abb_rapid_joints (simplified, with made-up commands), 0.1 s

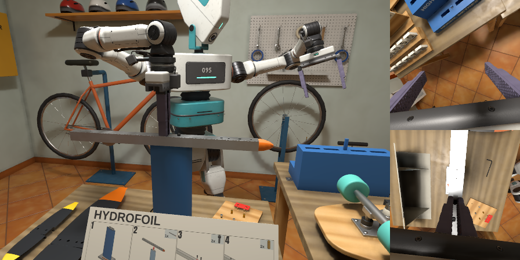R joints 124 53 -116 91 -70 91 164, 482 -327 400, 0 0 -100, -76 65 0, 9. L joints 125 72 -97 108 -87 99 -25, 457 392 480, 34 8 -94, -80 -50 -33, 128. Torso joints 377. Base. Camera 1102 -547 588, -86 44 -27, 46 89 1
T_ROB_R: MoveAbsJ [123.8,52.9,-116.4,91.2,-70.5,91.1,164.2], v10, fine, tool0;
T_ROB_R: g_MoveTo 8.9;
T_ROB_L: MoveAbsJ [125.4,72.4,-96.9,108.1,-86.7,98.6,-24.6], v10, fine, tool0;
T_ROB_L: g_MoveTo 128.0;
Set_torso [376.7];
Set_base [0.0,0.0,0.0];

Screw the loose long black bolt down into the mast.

T_ROB_R: MoveAbsJ [123.6,52.7,-116.5,90.9,-70.5,91.0,164.2], v20, fine, tool0;
T_ROB_R: g_MoveTo 23.8;
T_ROB_L: MoveAbsJ [125.4,72.3,-96.9,108.0,-86.7,98.6,-24.6], v10, fine, tool0;
Set_base [0.1,0.0,0.0];
